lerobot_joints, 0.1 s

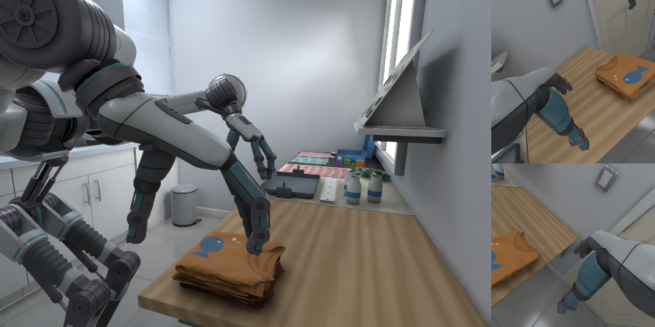R joints 98 84 -47 97 91 -68 4, 708 -584 211, 0 7 -100, 99 15 1, 119, tips 22 -14 152, 30 130 153, 5 130 155. L joints 139 29 -95 114 70 -66 67, 692 -102 184, -3 -6 -100, -90 43 0, 119, tips 22 14 152, 30 -130 153, 6 -130 154. Torso joints 286. Base. Camera 816 -886 358, -15 97 -19, 99 15 1
{"right_j1.pos": 98.4, "right_j2.pos": 84.3, "right_j3.pos": -47.0, "right_j4.pos": 96.7, "right_j5.pos": 90.8, "right_j6.pos": -68.4, "right_j7.pos": 4.2, "right_grip.pos": 100, "right_thumb_x.pos": 21.7, "right_thumb_y.pos": -13.7, "right_thumb_z.pos": 151.5, "right_index_x.pos": 30.4, "right_index_y.pos": 129.9, "right_index_z.pos": 153.2, "right_middle_x.pos": 5.3, "right_middle_y.pos": 130.2, "right_middle_z.pos": 154.9, "left_j1.pos": 139.2, "left_j2.pos": 29.4, "left_j3.pos": -94.7, "left_j4.pos": 113.9, "left_j5.pos": 69.8, "left_j6.pos": -66.3, "left_j7.pos": 67.0, "left_grip.pos": 100, "left_thumb_x.pos": 21.6, "left_thumb_y.pos": 13.9, "left_thumb_z.pos": 151.7, "left_index_x.pos": 29.8, "left_index_y.pos": -130.0, "left_index_z.pos": 153.4, "left_middle_x.pos": 5.7, "left_middle_y.pos": -130.4, "left_middle_z.pos": 154.4, "t1.pos": 285.7, "forward.pos": 0.0, "left.pos": 0.0, "turn_left.pos": 0.0}

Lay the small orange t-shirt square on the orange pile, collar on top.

{"done": true}
